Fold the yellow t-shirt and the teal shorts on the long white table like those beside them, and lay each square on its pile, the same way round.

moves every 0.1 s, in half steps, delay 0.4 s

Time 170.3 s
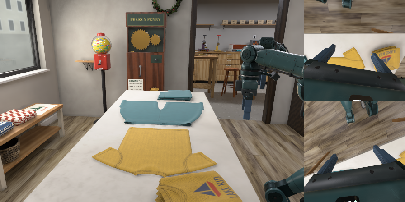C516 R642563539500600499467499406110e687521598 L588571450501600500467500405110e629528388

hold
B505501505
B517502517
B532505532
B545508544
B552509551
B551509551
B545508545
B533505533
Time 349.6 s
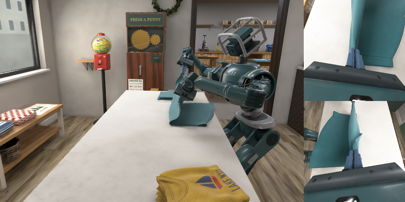C516 R557567664477571433406465495003e616573738 L543593566486571569592535483004e608563482

L500500500499500502500
L498500499
R499500497500498500500 L500500496 B499500499
R498500495 L500500494 B499500497
R496498494500498500500 L500500494 B498500496
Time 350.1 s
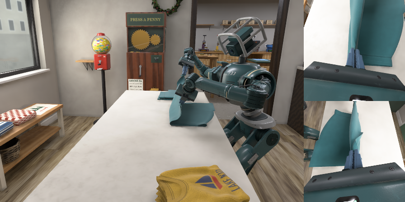C516 R560569664477571434407464493003e618575738 L544593566486571569592535481004e609563481

R492498493 L499500491500498500500 B498500495
R490500492500498500500 L499500487500496500500 B497499494
R487500489500496500500 L499500485 B497499492
R486500486500496500500 L499500485500496500500 B497499490
R485498484502496501500 L498500482500496500500 B496500489
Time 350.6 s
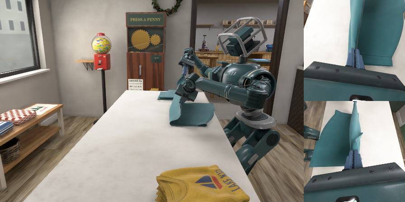C516 R560568664478571434407464493003e618574739 L544594566486572569591536481004e610563481

R483498483502494501500 L500500478500496500500 B495500488
R482500480500494500500 L499498476500494500500 B495499487
R478500479500494500500 L499498474500494500500 B495499486
R476500478500494500500 L497500473498494499500 B494499485
R478498474500494500500 L498500471499494502500 B494499483
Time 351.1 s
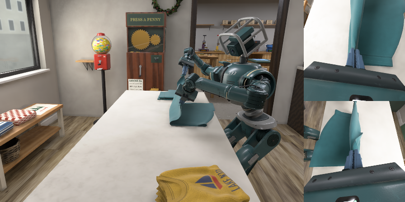C516 R560568664478572434407464493003e620570740 L544594566486571569591536481004e610563482

R476498474499494502500 L499500470499494502500 B494499482
R472500472499492502500 L498500467500494500500 B493499481
R471500470500492500500 L498500465500492500500 B492499481
R472498468500492500500 L499500463500492500500 B492499480
R470498467500492500500 L499500463500492500500 B492498479
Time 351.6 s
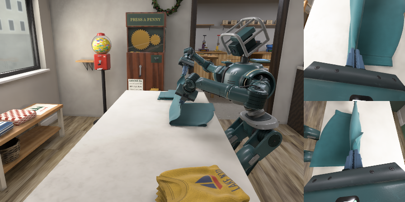C516 R560568664478572434407465493003e623563742 L544593566486571569591536481004e611564482

R470500467500490500500e462468488 L497500463500492500500 B492498478
R467500468499490502500e463466486 L497500463498492499500 B492499477
R466498466501492503500 L499500459498490499500 B491499477
R467498464502492501500 L497500456500490500500 B491499477
R467498464500490500500 L499500459499490502500 B491498476
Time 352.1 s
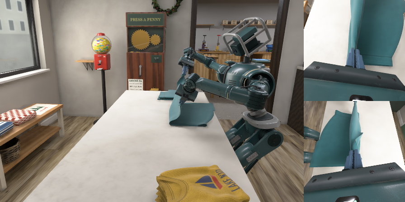C516 R559568663478572434407465493003e627556743 L544593566486571569591536481004e611564483

R465500463500490500500 L497500458500490500500 B491498476
R465500463500490500500 L497500458500490500500 B491499476
R465498463499490502500 L497500456500492500500 B491499475
R465500463499490502500 L499500457500492500500 B491499475
R465500463500490500500 L499500459500490500500 B491498475
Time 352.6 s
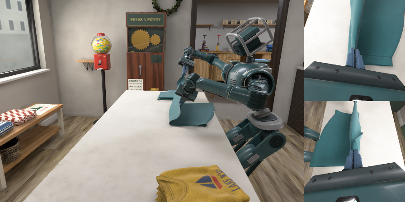C516 R559568664478572434407464493003e631547742 L544593566486572568591536481004e612564485

R466498461500490500500 L499500459499490502500 B491498476
R465498463500492500500 L497500458499490502500 B491498476
R465500463500492500500e456482470 L497500458500490500500 B491499476
R467500464502490501500 L499500459500492500500 B491499476
R466498466501490503500 L499500459500492500500 B491499477
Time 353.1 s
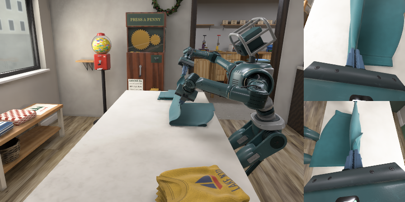C516 R559568664478572434407465492003e634543739 L544594566486571569592536481004e613565486

R468500466499492502500 L498498461500492500500 B491499477
R468500466500492500500 L497500463498492499500 B492498478
R470498467500490500500 L499500463498492499500 B492498479
R471500470500492500500 L498500465500492500500 B492499479
R471500470500492500500 L498500465500492500500 B492499480
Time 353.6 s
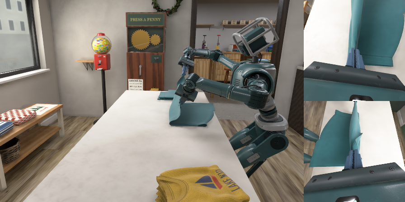C516 R559568664478572434407464492003e637539734 L544594566486571569591536481004e614565488

R473498470500492500500 L498500465500492500500 B493499481
R474500473499492502500 L497500469500492500500 B494499482
R475500475501494503500 L498500471500494500500 B494499483
R477500476502494501500 L497500473500494500500 B494499484
R479498477500494500500 L499500474499494502500 B494499485
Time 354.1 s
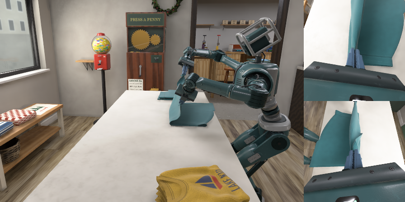C516 R559568664478572434407465492003e640539729 L544593566486572568592536481004e615564490

R480500479500496500500 L500500477499496502500 B495499487
R483500483500496500500 L500500478500496500500 B495499488
R484500485500496500500 L498500482500496500500 B496499489
R486500486500496500500e484492481 L499500485500496500500 B496500490
R488498487500496500500e487494484 L499500485 B497500492
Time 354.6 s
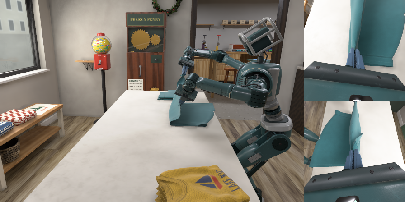C516 R559568664478571434407465493003e642540724 L544594566486572568591536481004e616564491

R490498488 L499500487500498500500 B498499493
R492500493502498501500 L499500491 B498499494
R494500498 L500500494500498500500 B498500496
R497498497499498502500 L500500494 B499500497
hold
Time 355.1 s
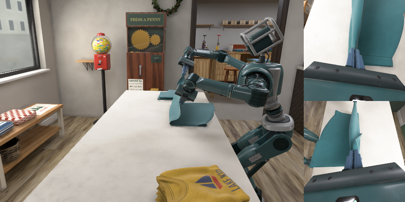C516 R559568664478571434407465493003e643539720 L544593566486571569591536481004e616564491

hold
R500500500
hold
hold
hold
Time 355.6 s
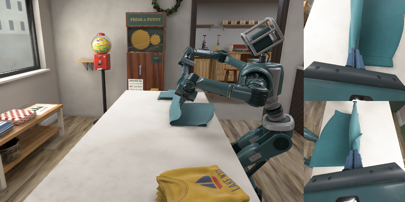C516 R559568664477571434407464493003e644540719 L544594567486571569591536481004e616564492

hold
hold
hold
hold
hold
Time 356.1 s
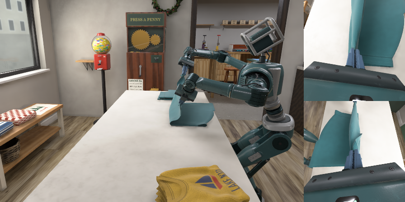C516 R559568664477571434407464493003e644540719 L544594567486571569591536481004e616564492

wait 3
R510510502501498503500 L504506500499502502500
R519520501 L511510500499502504500
R525526501502498505500 L515514499498502506500
R530530501504496506500 L517516500497504507500
R533534502504496506500 L519518501497504507500
R535538503504496506500 L520520499495504507500
R538540502503494508500 L520522499495506507500
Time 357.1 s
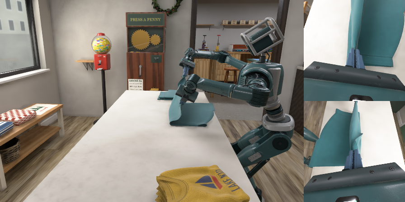C516 R562571664477571434408463492003e645541721 L545595567485571568591537480004e617563491

R538542502505494508500 L520524497496506509500
R539542500505494508500 L522524498496504509500
R541544499505496508500 L524524499495504509500
R541546499505496508500e533506521 L522524498495506509500
R541546499506496507500 L522524498496504509500
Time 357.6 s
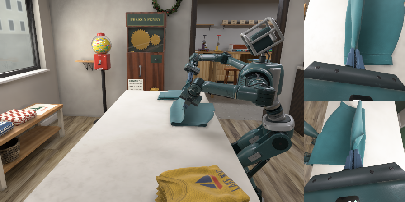C516 R571581664475572436411457487003e653544728 L550601567483573567587543475004e622563490

R542546497506496507500 L522526498496502509500
R542546497505496508500 L522526498496502509500
R539544498505498508500 L522526498495504509500
R537542497505498508500 L520524497495504509500
R536540496503498508500 L519522496496502509500
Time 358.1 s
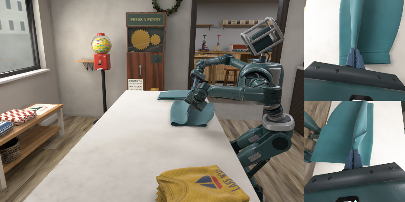C516 R581593664472573438415451482003e662547734 L556607566480573565582549471004e629561488

R532536495504498506500 L518520498497502507500
R529532496504498506500 L516518498496502505500e516502498
R527530497504498506500e514498503 L516516498498502506500
R525526497 L514514497498500506500
R521522495503498503500 L511512498498500506500
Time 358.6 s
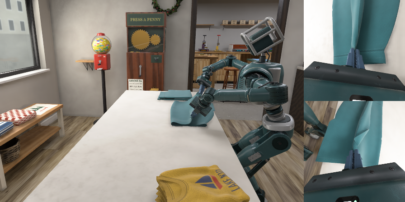C516 R592605662467573441419446478003e669550738 L562613566475574563577554467003e635560487

R519522496503498503500 L509512499499502504500
R516518498503500503500 L510510497499502504500
R513514499503500503500 L508508497499500504500
R511512498 L505506498499500504500
R507506498501500503500 L503504499
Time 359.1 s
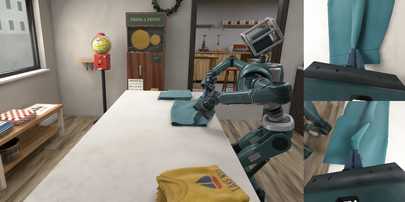C516 R599613661465574443422443474003e672551740 L566618565472574561574558465003e639559486

hold
hold
hold
hold
hold
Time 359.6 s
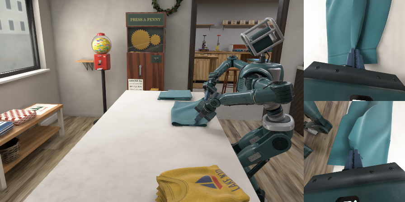C516 R602616660463574444424441473003e674551740 L567620564470574561572559464003e641558486

R499502502
hold
hold
hold
hold
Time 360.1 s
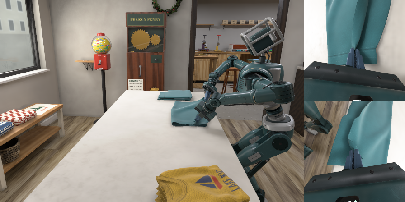C516 R602616660463574444424441473003e674551740 L567620564470574561572559464003e641558486

R504502501 L504500501
R509506499 L508502501499500502500
R511510498501500503500 L511504498
R513512499 L511504498
R514512497 L511504498499500502500e516502498
R514512497499502502500 L511504498
R513510499 L511502500499498502500
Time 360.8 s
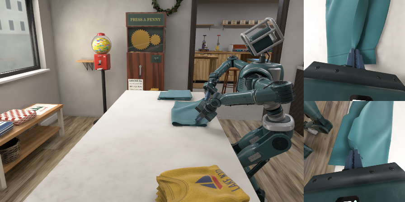C516 R603617660463574444424441473003e674551740 L568620565470574561572559464003e641558486

R511508500 L509502499
R506504500502500501500
hold
hold
hold
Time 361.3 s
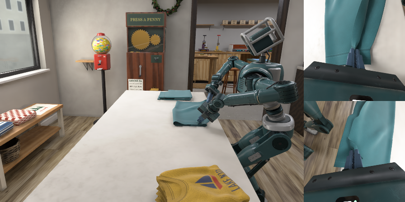C516 R607620659461573444425440474003e676552741 L572621564468573560571560464004e644558486

hold
hold
hold
hold
hold
hold
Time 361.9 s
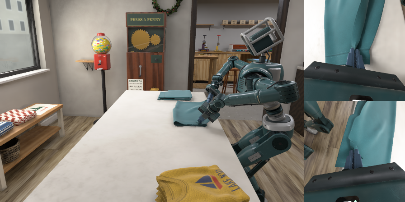C516 R607621659461573445425440474003e676552741 L572621564468573560571560464004e645558486

hold
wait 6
R500498500500500500510 L503498499500500500510
R499498502500500500508 L503498499500500500508
R501496503 L500496500
R502496501500500500505 L500496500500500500504
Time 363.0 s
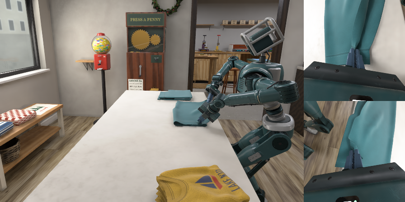C516 R607621659461573445425440474003e676552741 L572621564468573560571560464004e645558486

R504496500 L503496499
R504496501500500500509 L503496497500500500506
R504496501501500498500 L503496497498500499500
R506494502501500498505 L505494498498500499504
R506494502501500498500 L505494498
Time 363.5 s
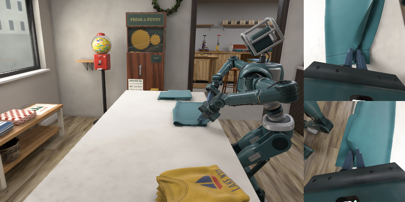C516 R607620660461573445425440474012e677552741 L572620564468573560572560464016e646558486

R507496503501500498500 L508496497499500497500
R509496504502500494500 L510496495498500495500
R515496506504500491500 L514496492497500492500
R517496506504500491500 L516498491495500490500
R519498507504500489503 L518498492494500489503
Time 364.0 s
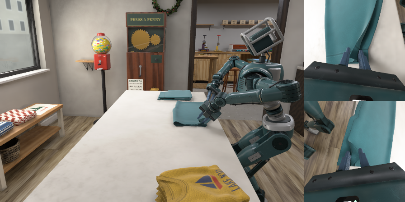C516 R608619660461574445424441474026e678551741 L573619563468574559572560464026e648557486

R521498508505500487500e503486497 L521496491494500487500
R521494508505500487500e503484497 L521494491494500487500
R521492506506500485500 L519492490493500485500
R521490508506500483500 L519490490491500484500
R519486507506500483500 L516486491491500484500
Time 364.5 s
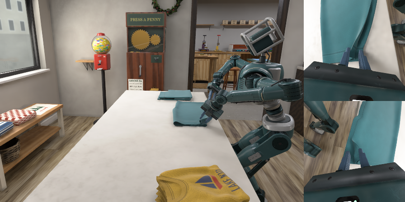C516 R613618662467578447419448472029e680550741 L577618561474579556576553462027e649556486

R515482506506500483503 L515482493493500485503
R511482504506500483500 L511480494493500485500e487506499
R507478503507500481500 L508478497492500482500
R506472502505500481500 L505472498492500482500
R506468502505498482500 L505468498491500484500
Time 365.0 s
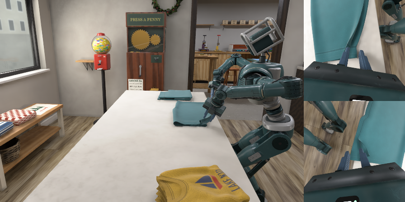C516 R618615663478584451413460470029e681546741 L582616559484584551582540459029e649554487

R504466501506500483500 L504464500491500484500
R502466501506500483503 L503466499493500485500
R500478500 L500480500497502490503
R500492500e498488495 L500492500499500497500
Re500492496
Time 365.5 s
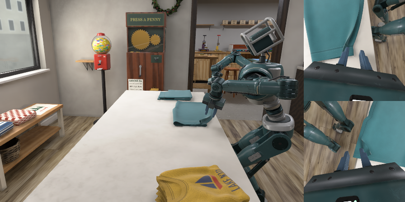C516 R620608664494590456408478468032e677541738 L585608558499590544587522457032e644554487

hold
hold
hold
R485502499507504498495 L490502505494498498495
R471502497512506496489 L477504509486496497489
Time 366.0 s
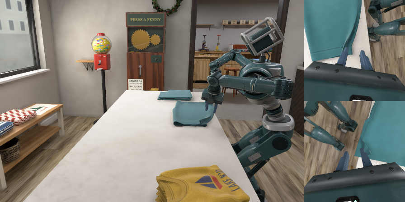C516 R621603664501591458407486467035e675537736 L585603558506591541589514456035e640554487

R461506496517508494500 L470506512482492495500
R457508494520510493492 L466506515480490497491
R453512495524512494500 L465510514478488496500
R452516497526514493493 L463516514474488494493
R455522495527514491500 L463520512472488496500
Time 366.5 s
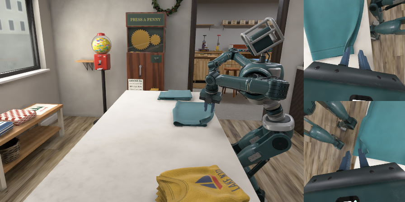C516 R616603664502593464405490469024e671535734 L582604559506594535590510457024e634555487

R454526497524514492500 L462522509474488496500
R456532498517510494500 L464530505482490497500
R460538499510504497493e456510464 L466538504490496498492
R467546498504502500500 L471544502
R473546498 L478548502
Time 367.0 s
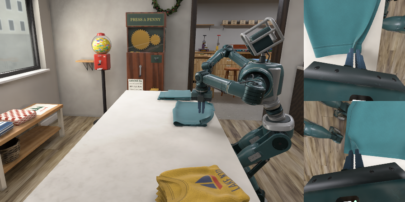C516 R604608663507599486402504480007e653528721 L572608562508599513594497466008e613562493

R485540499 L487542501
R496532500 L496530500
R500522500 L500522500
R500516500 L500516500
R500512500 L500512500
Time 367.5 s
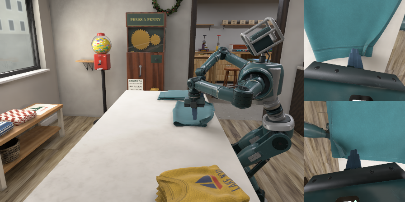C516 R595619662509599492402508484000e641532712 L565619563509599506595493469000e603568499

R500510500 L500510500
R500506500 L500508500
R500506500
hold
hold
